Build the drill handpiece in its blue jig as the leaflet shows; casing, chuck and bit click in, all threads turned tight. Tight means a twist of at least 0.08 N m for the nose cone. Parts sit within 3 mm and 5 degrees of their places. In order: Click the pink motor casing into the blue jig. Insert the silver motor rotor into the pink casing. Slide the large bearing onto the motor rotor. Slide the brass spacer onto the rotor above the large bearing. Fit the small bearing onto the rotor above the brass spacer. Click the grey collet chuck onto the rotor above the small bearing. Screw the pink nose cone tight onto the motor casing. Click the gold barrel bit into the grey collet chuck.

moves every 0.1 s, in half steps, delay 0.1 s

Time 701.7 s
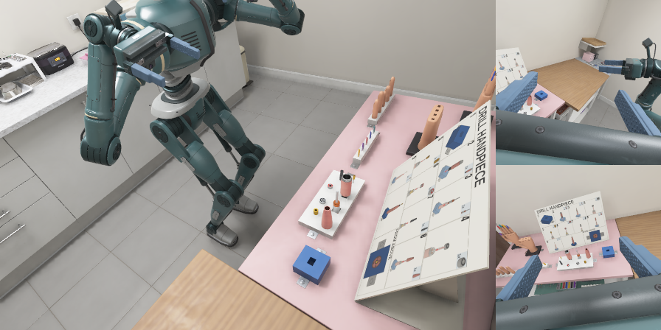C542 R457561406583534455451503413110e382609411 L491549473487508401401494513110e528599569

hold
B501498500
B505494500
B510488500
B516482500
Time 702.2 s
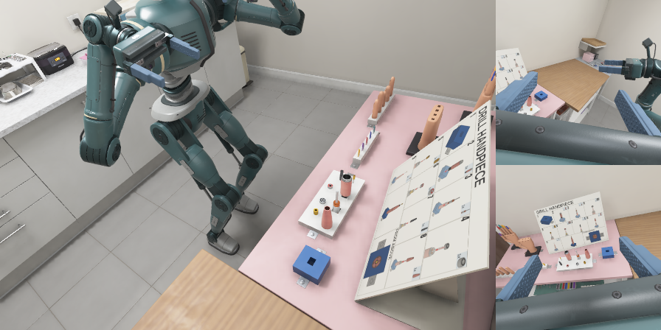C542 R457561405583534455451503413110e383609410 L492549471487508401401494513110e528599568

B520477500
B524473500
B526469501
B529466501
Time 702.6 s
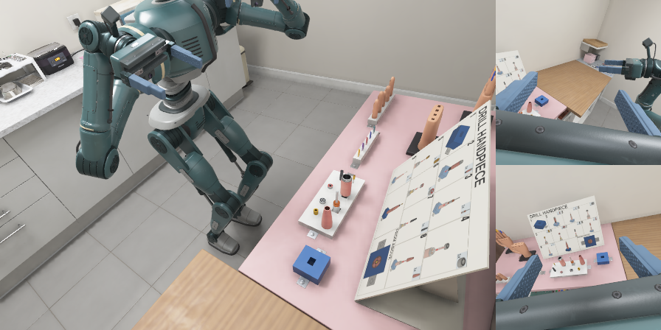C542 R460561391583534455451503413110e386609398 L495549457487508401401494513110e531599556

B530464500
B530464500
B529465500
B528467500
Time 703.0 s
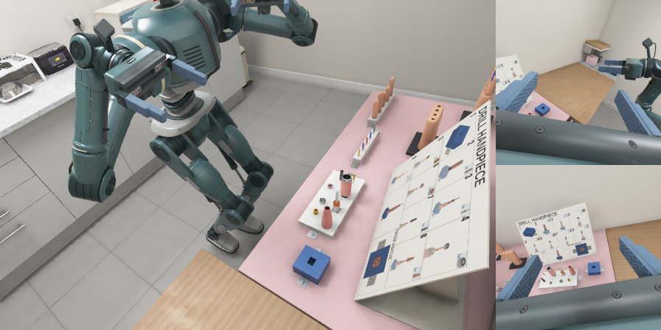C542 R465562371583534455452504413110e390609378 L500549437487508401401494513110e536599537

B526470500
B523473501
B519478501
B515483500
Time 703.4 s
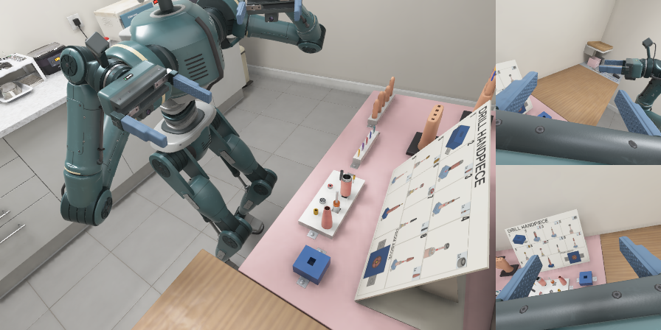C542 R469562354583534456452504413110e394609361 L503549421487508401401494513110e539599520

B510489500
B505494500
hold
hold
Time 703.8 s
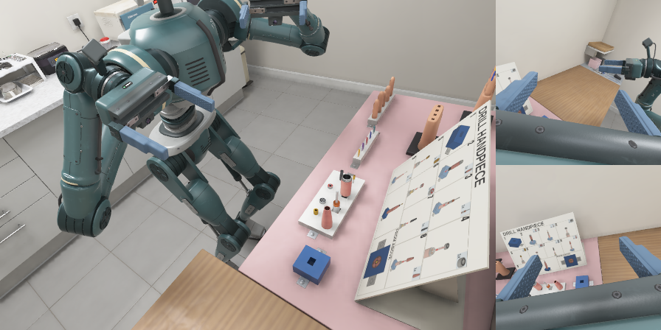C542 R470562349583534456452504413110e396609354 L505549416487508401401494513110e541599513

hold
hold
R514512503499494502500
R530524511500486504500
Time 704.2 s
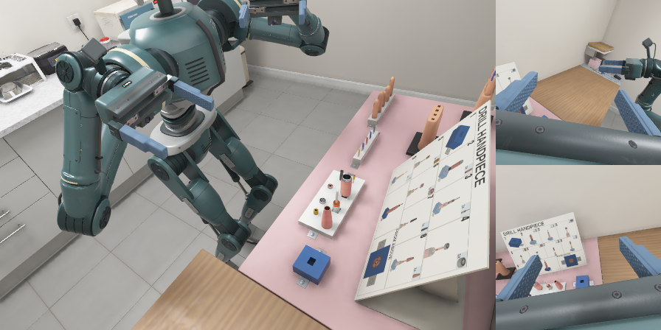C542 R470562349583534456452503412110e396609354 L505549416487508401401494513110e541599513

R551540517501478509500
R564552524500472511500
R572562530500468511500
R573566534500466511492
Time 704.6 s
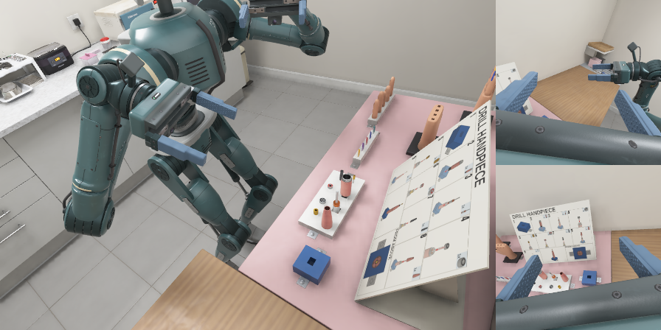C542 R482571354587540471468501405110e397612355 L505549416487508401401494513110e541599513

R571568538500472511500
R572572542500480506485
R571574544500486504500
R568576547500488504491e530528511
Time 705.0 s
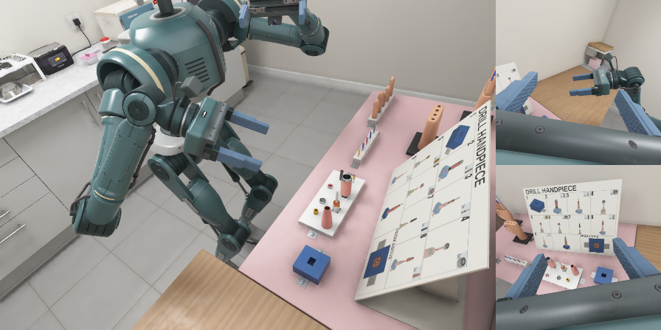C542 R498586362588545488486500401094e398615357 L505549416487508401401494513110e541599513

R565576548500488504500
R564576550499488504491
R564576550499488504500
R564576552500488504490
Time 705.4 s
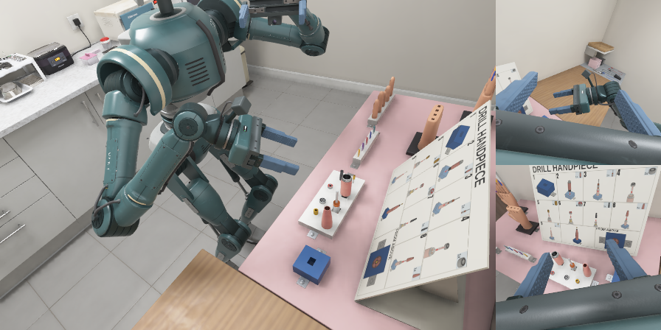C542 R512602373588548495495499400076e405621360 L505549416487508401401494513110e541599513

R564576550500488504500
R564578550500488504490
R562578549500488504500
R561576547500488504496
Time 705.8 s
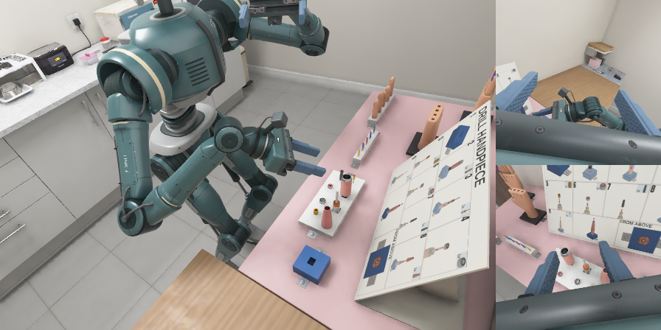C542 R526619384586551503504499400057e415629366 L505549416487508401401494513110e541599513

R560576540500488504500
R554574531500490504500
R539556517501492503500
R525538507501494503500
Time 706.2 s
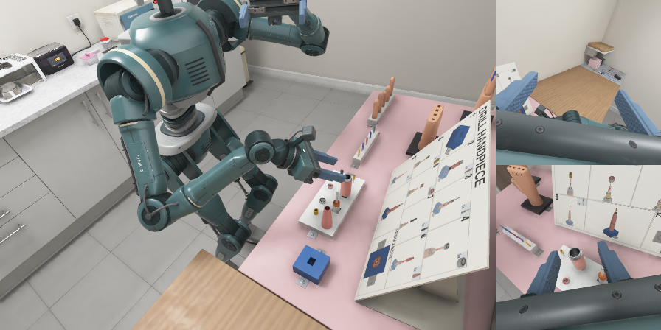C542 R538635393584554511513500401054e424635372 L505549416487508401401494513110e541599513

R512518502500496500500
hold
hold
R498500499
R500502500500500500486
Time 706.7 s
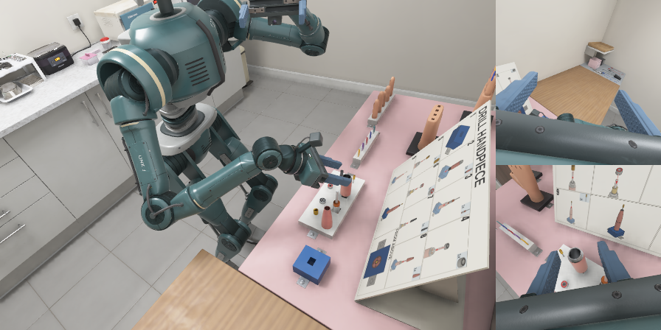C542 R541638393583554513515500401054e425635373 L505549416487508401401494513110e541599513

R508506507
R513510516500500500486
R516514515
R514518508
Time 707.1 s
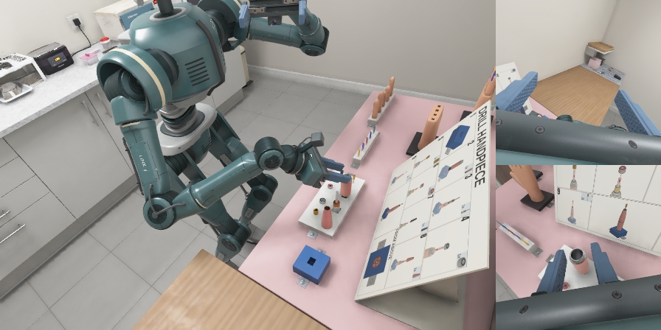C542 R542639395583554513515500401035e426636375 L505549416487508401401494513110e541599513

R511518504
R507514503
R504508500
hold
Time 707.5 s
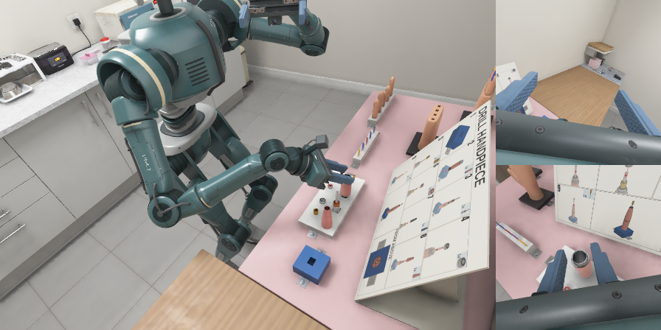C542 R545643396583554513515500401035e428637377 L505549416487508401401494513110e541599513

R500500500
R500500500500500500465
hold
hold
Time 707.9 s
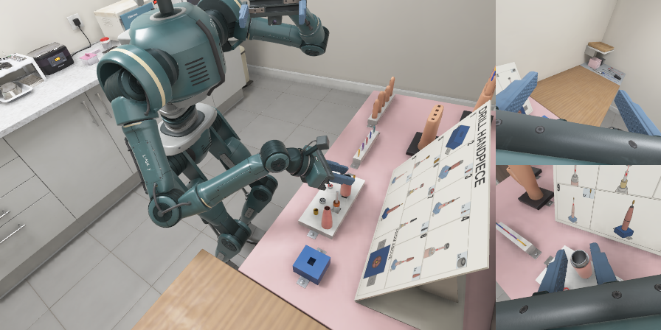C542 R545643396583554513515500401029e428637377 L505549416487508401401494513110e541599513

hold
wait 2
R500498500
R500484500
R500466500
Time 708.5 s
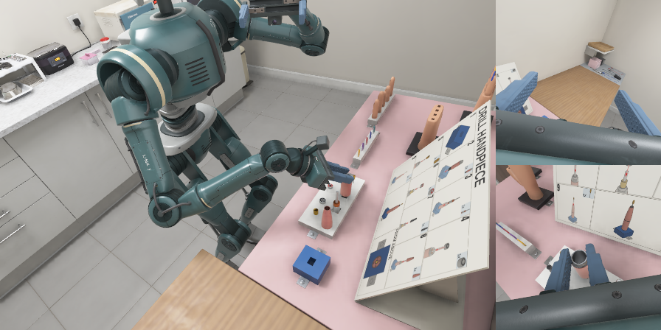C542 R545643396583554513515500401022e428637377 L505549416487508401401494513110e541599513

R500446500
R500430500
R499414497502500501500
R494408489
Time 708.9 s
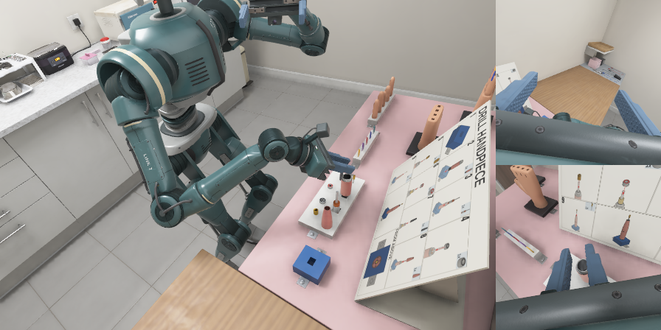C542 R545632396583554513515500401016e432635374 L505549416487508401401494513110e541599513

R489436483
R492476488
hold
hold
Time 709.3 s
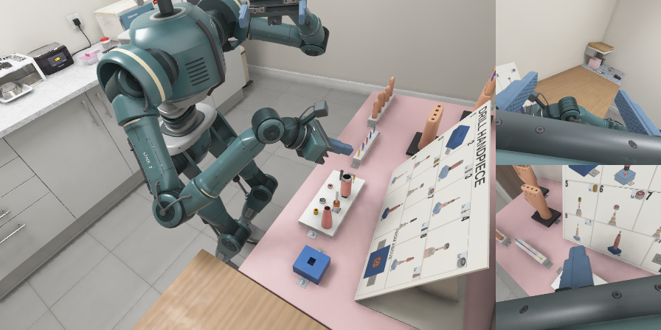C542 R543619393583554513515500401000e435630370 L505549416487508401401494513110e541599513

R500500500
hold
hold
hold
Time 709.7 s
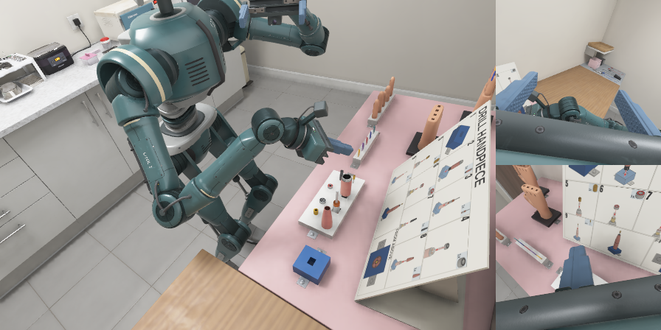C542 R543619393583554513515500401000e435630370 L505549416487508401401494513110e541599513

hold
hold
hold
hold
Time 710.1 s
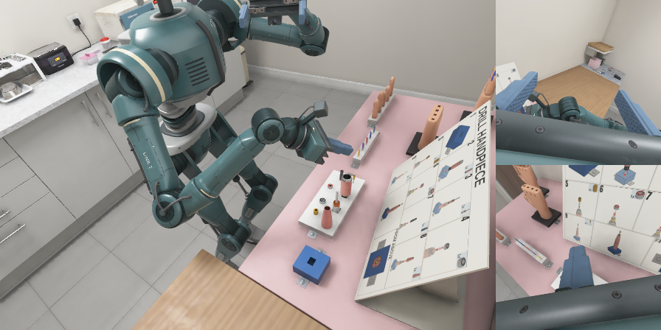C542 R543619393583554513515500401000e435630370 L505549416487508401401494513110e541599513

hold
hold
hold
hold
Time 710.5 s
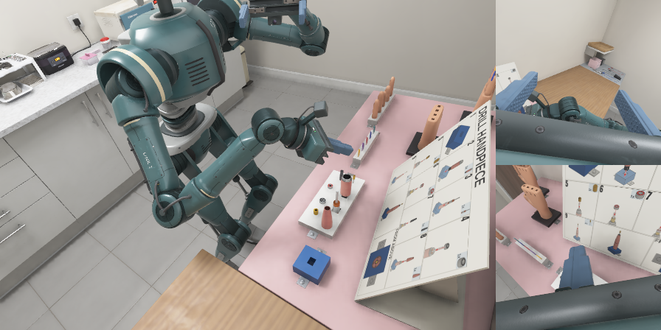C542 R543619393583554513515500401000e435630370 L505549416487508401401494513110e541599513

hold
R497516503500500500512
R492536503500500500535
R487556506
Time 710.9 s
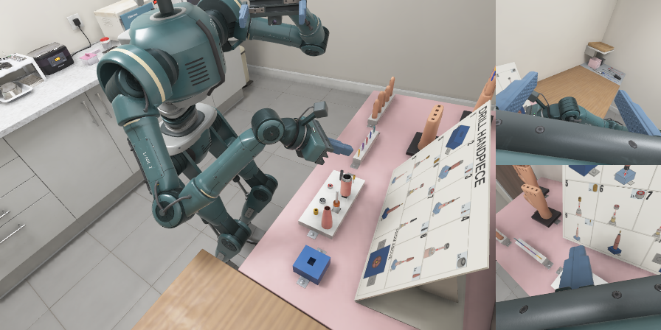C542 R543620394583554513515500401001e435631370 L505549416487508401401494513110e541599513

R484568509500500500535
R486558508
R490540503
R496520500
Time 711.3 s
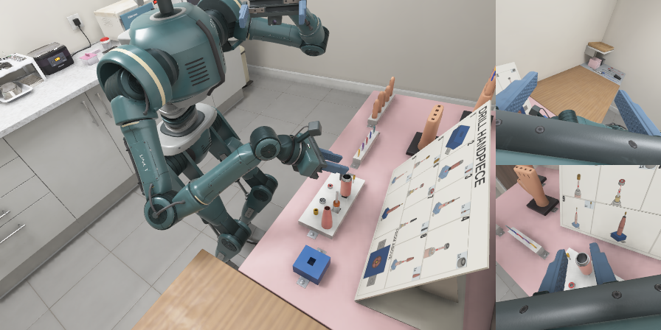C542 R540633395583554513515501401037e427635373 L505549416487508401401494513110e541599513

hold
hold
R509512504500500500495
R518522505500500500490
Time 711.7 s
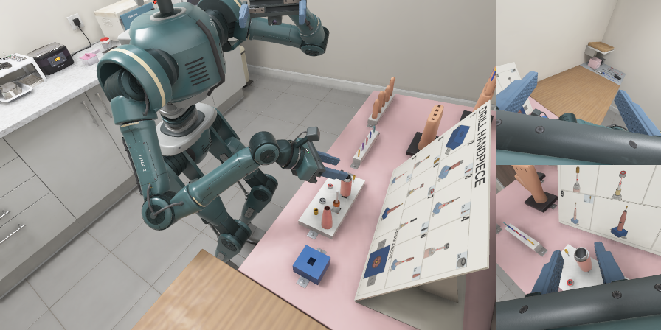C542 R539635395583554513515500401045e425636374 L505549416487508401401494513110e541599513

R520528503
R521526502
R515522501
R510516502
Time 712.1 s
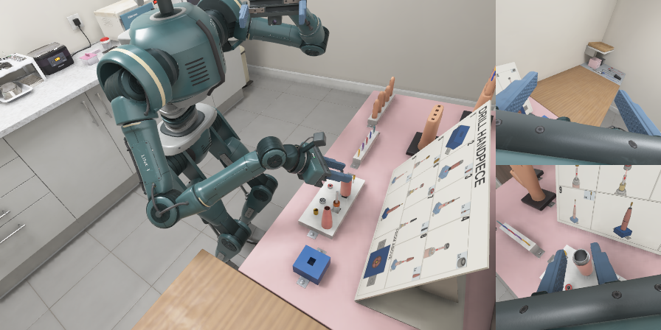C542 R544641396583554513515500401035e428637376 L505549416487508401401494513110e541599513

R504510501
hold
hold
R500500500500500500465
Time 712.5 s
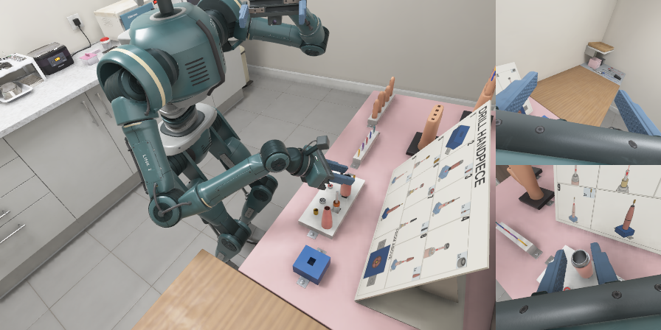C542 R545643396583554513515500401035e428637377 L505549416487508401401494513110e541599513

hold
hold
hold
hold
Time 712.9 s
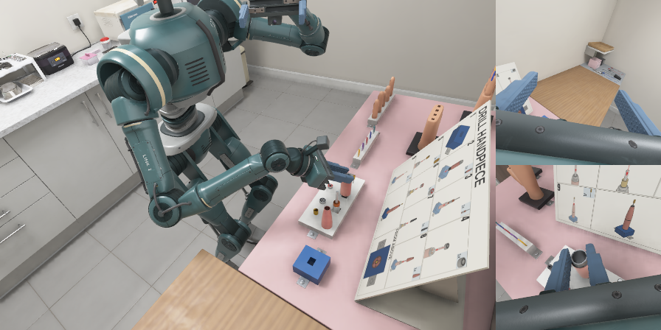C542 R545643396583554513515500401022e428637377 L505549416487508401401494513110e541599513

hold
R500492500
R500476500
R500454500
R500438500
R499422497
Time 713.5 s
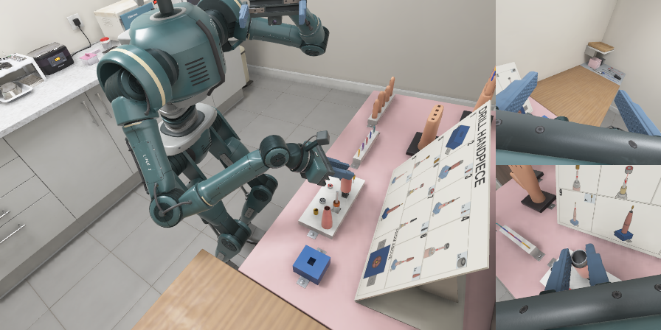C542 R545638396583554513515500401022e430636376 L505549416487508401401494513110e541599513

R498408495
R487412478
R470436450
R456466425
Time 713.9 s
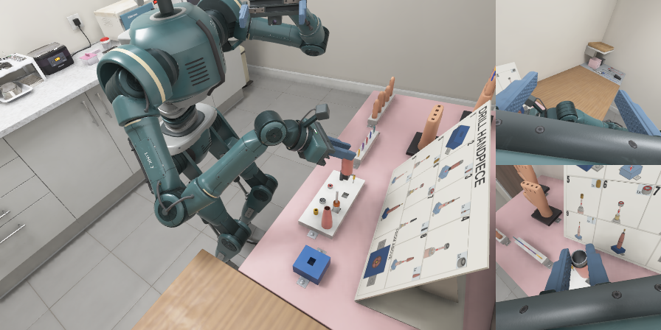C542 R544620394583554513515500401022e436631371 L505549416487508401401494513110e541599513

R450496419
R447512414
R447518414
R447518414e425484482
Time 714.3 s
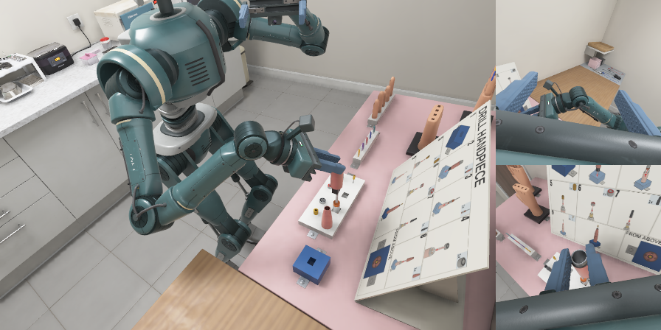C542 R533618377583554513516500401022e422626363 L505549416487508401401494513110e541599513

R447518414498500499500e431484489
R449520414
R450526417
R459538433
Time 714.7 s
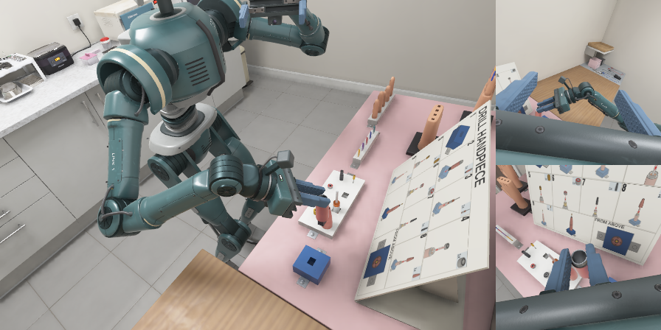C542 R522622358583554513516500401022e407622360 L505549416487508401401494513110e541599513

R474554456
R487554478
R495542492
R499524497
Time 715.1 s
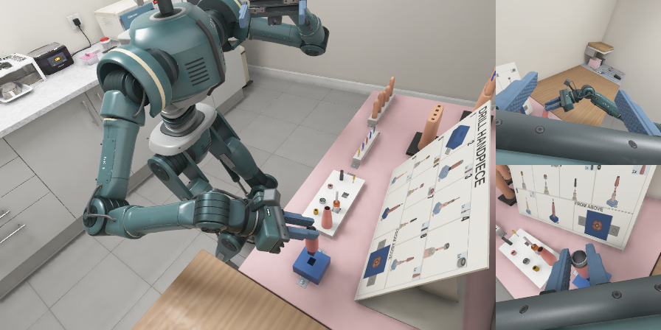C542 R515632348583554513516500401022e400622361 L505549416487508401401494513110e541599513

hold
hold
hold
R499504497
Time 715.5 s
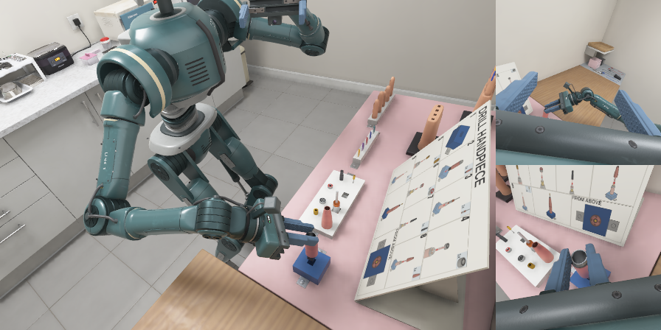C542 R515635348583554513515500401022e399623362 L505549416487508401401494513110e541599513

R498508495
R498510495
R499508497
R500510500
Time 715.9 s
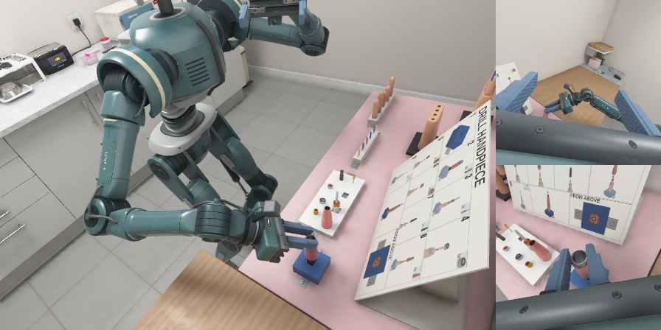C542 R515637347583554513515500401022e399623362 L505549416487508401401494513110e541599513

R500510500
R500510500
R500510500
R500510500
